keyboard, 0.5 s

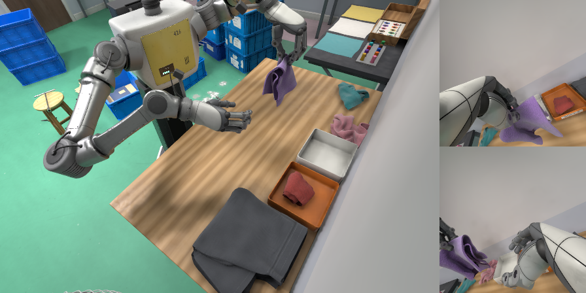R 27 455 505, 71 41 57, 63 0 -78, 50, tips 13 17 134, 25 84 135, 7 84 136, -11 85 131. L 173 368 619, 8 100 -3, -89 9 44, 1, tips 18 -45 133, 25 -63 135, 7 -62 135, -11 -57 131. Base. Camera 1601, -5 78 63, 100 7 0

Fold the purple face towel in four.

R> x1 L> d1 f1 x1
